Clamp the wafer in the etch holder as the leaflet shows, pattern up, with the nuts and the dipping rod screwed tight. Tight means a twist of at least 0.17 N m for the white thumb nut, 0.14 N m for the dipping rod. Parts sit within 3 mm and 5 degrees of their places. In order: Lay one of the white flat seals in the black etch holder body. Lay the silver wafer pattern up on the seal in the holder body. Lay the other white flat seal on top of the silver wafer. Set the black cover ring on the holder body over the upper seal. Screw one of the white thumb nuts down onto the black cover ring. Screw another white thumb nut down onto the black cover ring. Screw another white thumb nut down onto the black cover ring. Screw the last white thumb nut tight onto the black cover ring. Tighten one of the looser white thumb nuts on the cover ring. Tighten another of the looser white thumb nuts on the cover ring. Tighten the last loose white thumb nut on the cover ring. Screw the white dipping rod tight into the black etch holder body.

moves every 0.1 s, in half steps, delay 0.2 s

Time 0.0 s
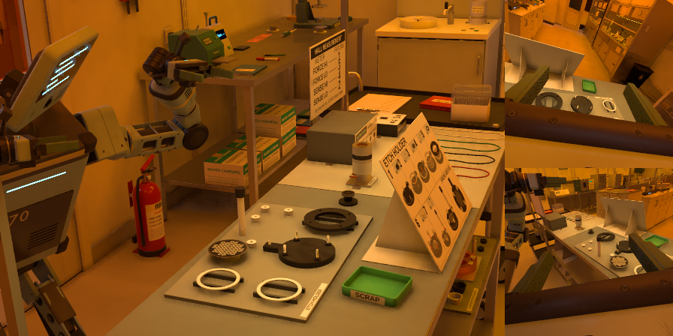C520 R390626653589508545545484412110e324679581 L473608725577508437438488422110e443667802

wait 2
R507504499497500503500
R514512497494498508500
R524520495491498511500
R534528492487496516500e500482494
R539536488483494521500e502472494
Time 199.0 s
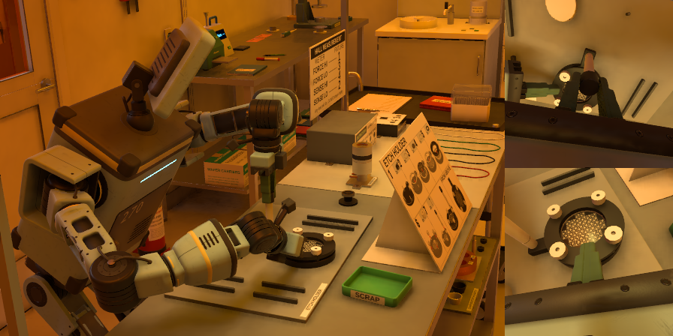C520 R518697642545556569584499446000e422677578 L502673666500600500557500582025e515638740

L500502500500582500500
L500502500500534500500
hold
hold
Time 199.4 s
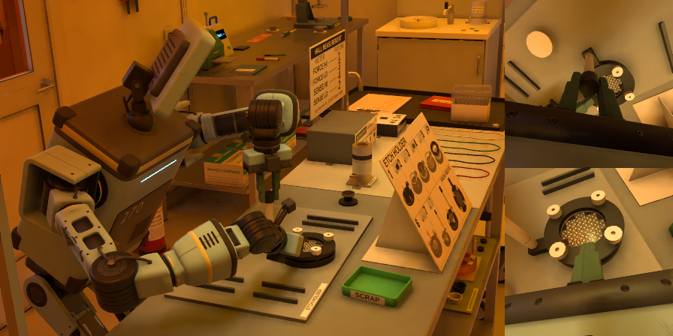C520 R518697642545556569584499446000e422677578 L502673666500600500596500527025e515639739

L502502501500500500510
hold
hold
hold
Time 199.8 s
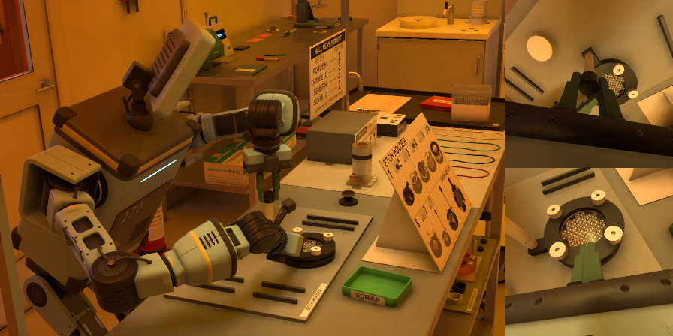C520 R518697642545556569584499446000e422677578 L502673666500600500597500525035e515639739

L501502498500486500500e498484506
L501500498500442500500e494468508
L502500501500402500500
L502500501499388502500e495476507
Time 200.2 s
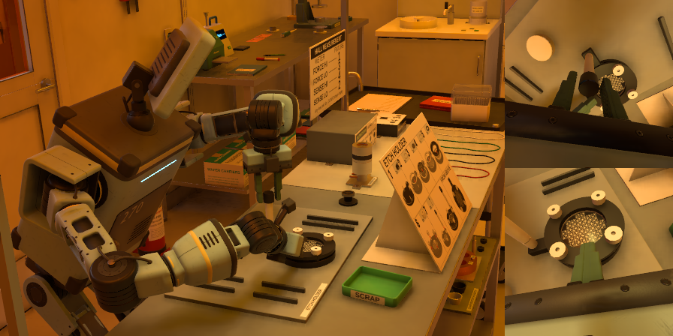C520 R518697642545556569584499446000e422677578 L502673666500600500594500535035e515636740

L503502499499386502500
L503500499500384500500
L500500500500384500500
L500500500499384502500e494478504
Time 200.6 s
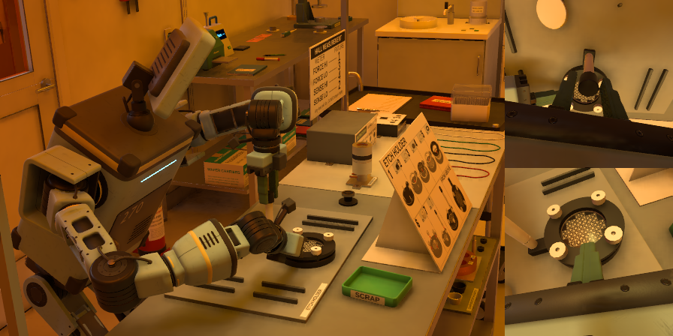C520 R518697642545556569584499446000e422677578 L502673666500600500536500593035e514632741

L502500501499384502500
L503500499499384502500
L501502498499386502500e492478503
L501500498500392500500
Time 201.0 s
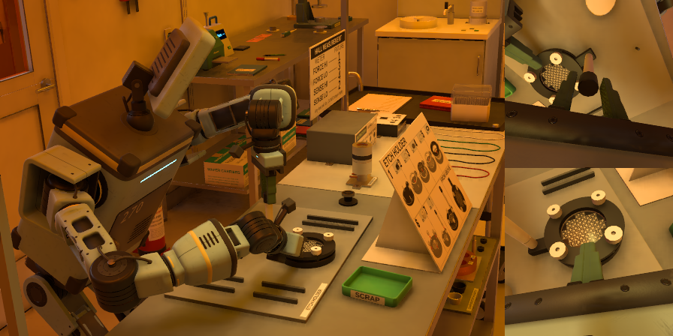C520 R518697642545556569584499446000e422677578 L502673667500600500451500587035e513627743

L500500500502394501500
L500502500499390502500
L502502501499386502500
L502500501500386500500
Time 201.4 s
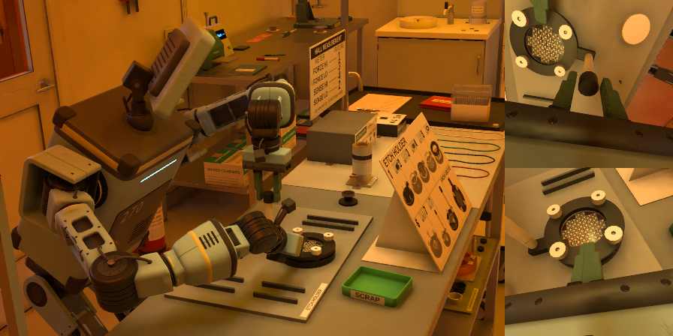C520 R518697642545556569584499446000e422677578 L502673667500600500403500523035e511623743

L501500498502386501500
L499500497500386500500
L501500498500384500500
L501500498499384502500e482468501
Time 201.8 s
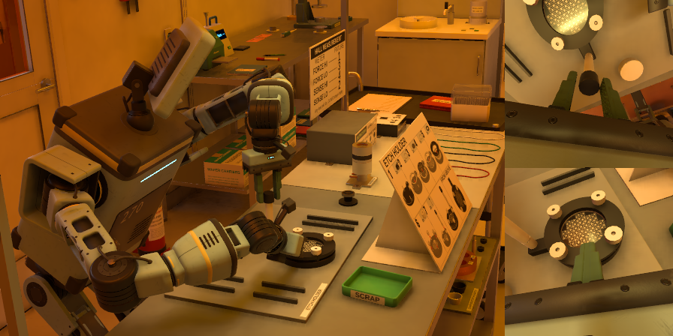C520 R518697642545556569584499446000e422677578 L502673667500600500414500450035e509619743

L501502498499386502500
L501502498500386500500
L501502498502384501500
L503500499501384503500e476468496
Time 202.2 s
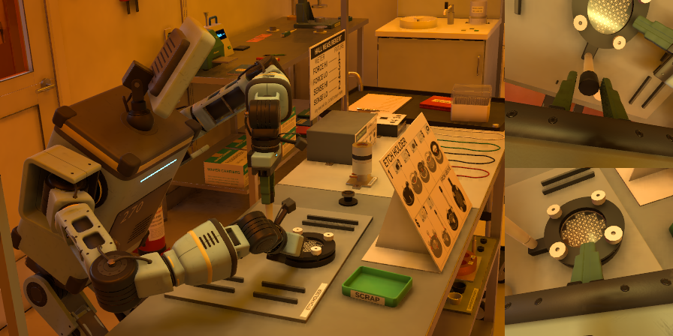C520 R518697642545556569584499446000e422677578 L502673666500600500494500400035e505612743

L503500499499394502485
L503500499500434500500
L500500500500476500500
hold
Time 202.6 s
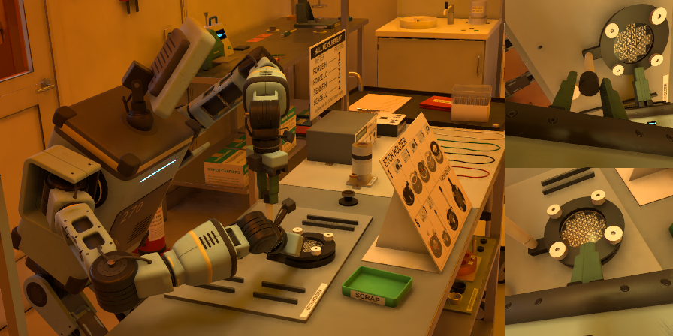C520 R518697642545556569584499446000e422677578 L502673666500600500563500422031e501607743

L500500500500510500500
L500500500500550500493e535546504
L502500501500590500504e548564505
L502500501500608500500
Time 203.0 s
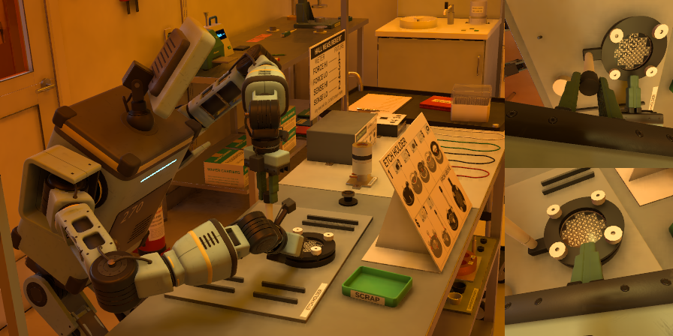C520 R518697642545556569584499446000e422677578 L502673666500600500565500424025e503610743

L502500501500612500500
L502500501500612500500
L502500501500612500500
L503500499500612500500
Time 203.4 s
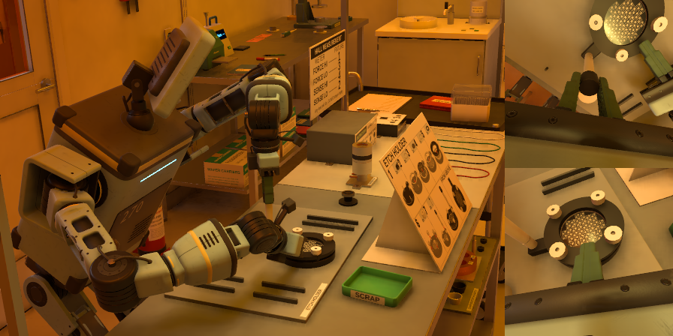C520 R518697642545556569584499446000e422677578 L501673666500600500491500400025e509619743

L503500499498612499500
L503500499498608499500e508518501
L503500499498604499500e502504501
L503500499498606499500
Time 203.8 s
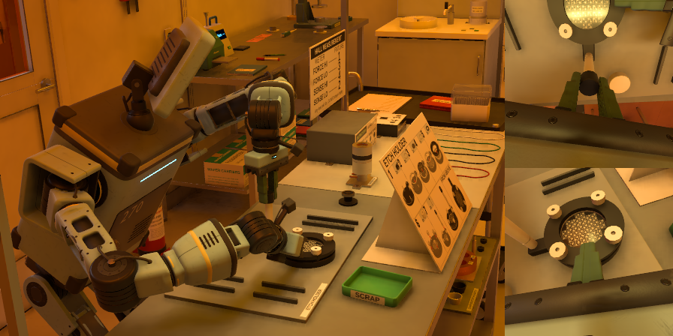C520 R518697642545556569584499446000e422677578 L502673667500600500426500433025e511623743

L503500499498610499500
L503500499498612499500
L501500498498612499500e505514498
L501500498500612500500
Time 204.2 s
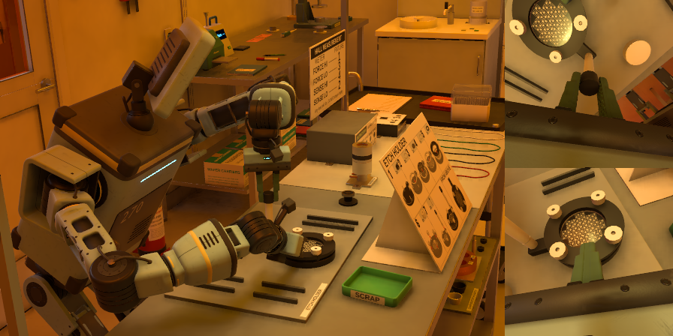C520 R518697642545556569584499446000e422677578 L502673667500600500402500518025e513628742

L501500498498612499500
L501500498498612499500
L501500498498612499500
L501500498498614499500
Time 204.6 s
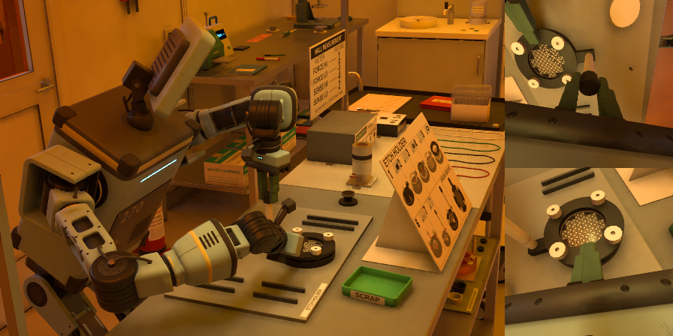C520 R518697642545556569584499446000e422677578 L502673667500600500440500580025e514631742

L501500498498614499500e503514497
L500500500498612499500
L500500500498612499500
L500500500500612500500
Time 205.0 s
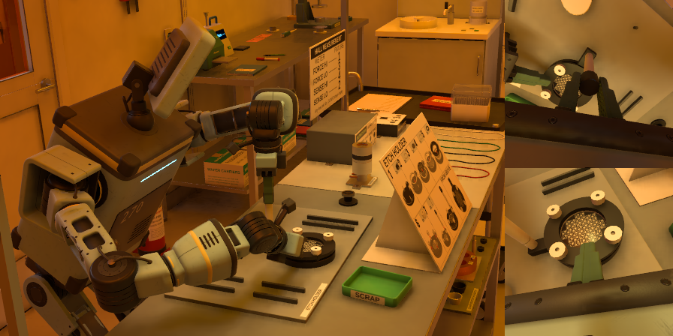C520 R518697642545556569584499446000e422677578 L502673666500600500531500595025e515636740

L500500500500612500500e502510496
L500500500498612499500
L500500500498610499500
L502500501500574500500
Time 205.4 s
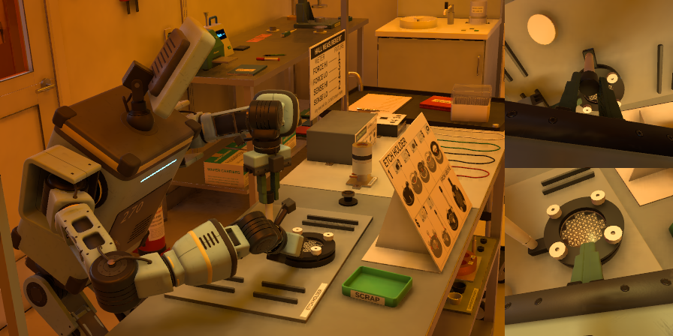C520 R518697642545556569584499446000e422677578 L502674666500600500592500539025e515639739

L502500501500530500500
hold
hold
L502500501500498500510
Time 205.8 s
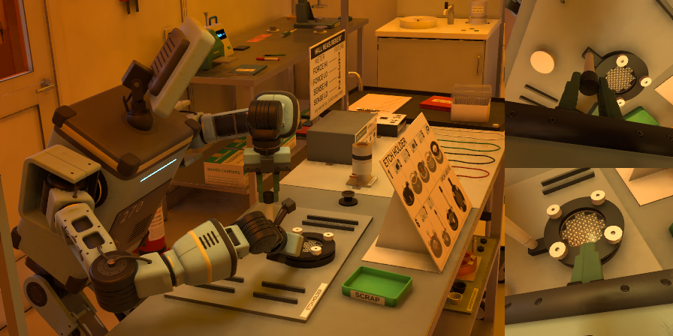C520 R518697642545556569584499446000e422677578 L502674666500600500600500496025e515640739

hold
hold
hold
L501502498500482500500e497478507
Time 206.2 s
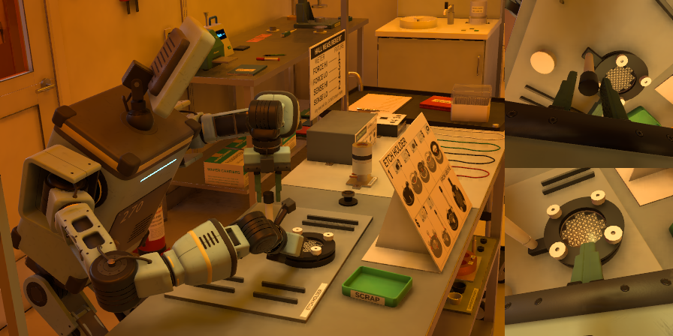C520 R518697642545556569584499446000e422677578 L502673666500600500600500497035e516640739

L500502500500438500500e494464508
L502500501500398500500
L503500499500384500500e495478507
L503502499501384503500
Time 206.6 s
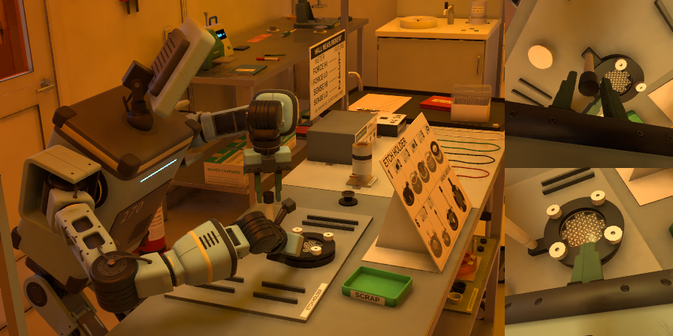C520 R518697642545556569584499446000e422677578 L502673666500600500596500528035e515635741

L502500501499382502500
L502500501500382500500e495478507
L502500501500384500500
L501500498499384502500
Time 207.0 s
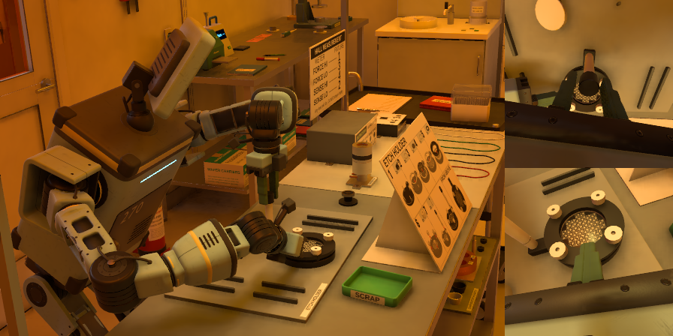C520 R518697642545556569584499446000e422677578 L502673666500600500549500587035e514633741

L500502500499382502500e493478506
L503500499499386502500
L502500501499392502500
L502502501500396500500
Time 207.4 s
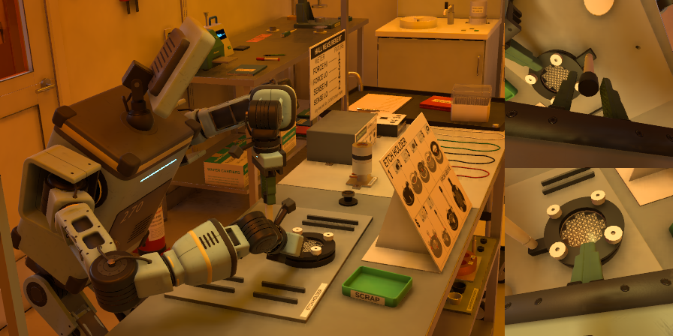C520 R518697642545556569584499446000e422677578 L502673667500600500454500589035e512626743

L500502500502392501500
L499500497499386502500
L501500498499384502500
L501500498500382500500
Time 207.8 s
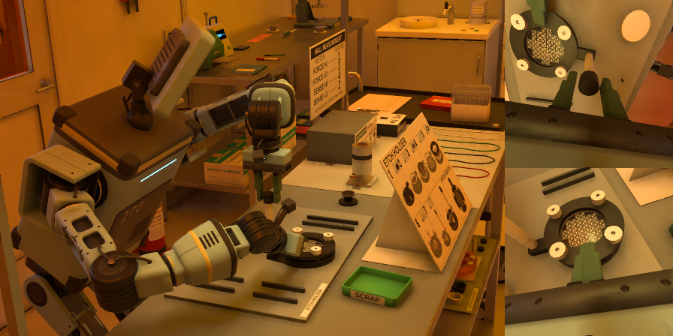C520 R518697642545556569584499446000e422677578 L502674667500600500407500537035e511624743

L501502498502382501500
L501500498500384500500e484470502
L500500500500384500500
L500500500499382502500
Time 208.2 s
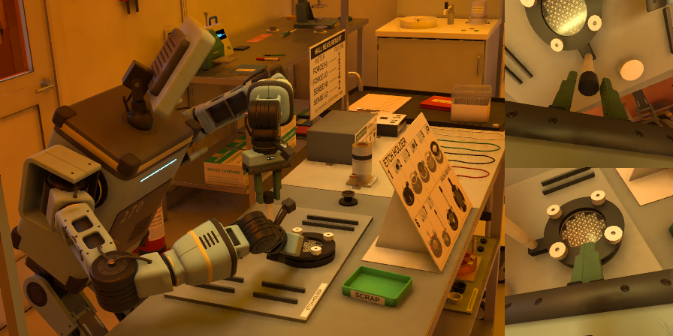C520 R518697642545556569584499446000e422677578 L502674667500600500413500451035e509619743

L501502498499382502500e478468500
L501500498500384500500
L501500498500384500500
L501500498499384502500
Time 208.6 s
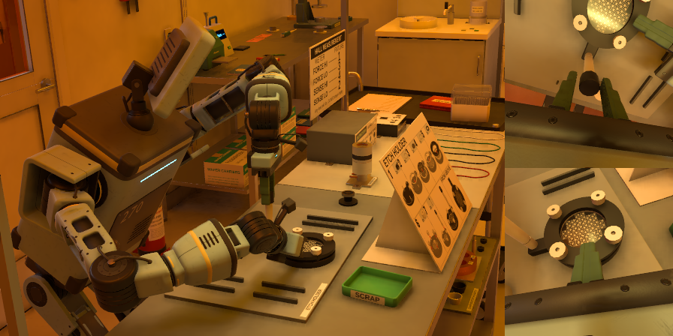C520 R519697642545556569584499446000e422677578 L502674667500600500494500400035e504611743

L503502499501384503500
L503500499501390503485e471466492
L503500499500432500500
L501500498500478500500
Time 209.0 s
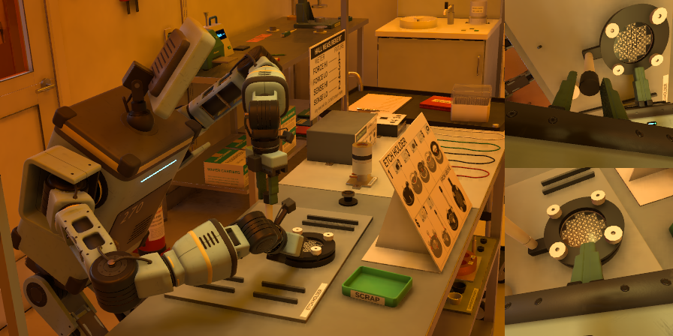C520 R518697642545556569584499446000e422677578 L502674666500600500573500431035e498604742

hold
L500502500500508500500e508508501
L500502500500550500493e536540508
L500502500500594500504
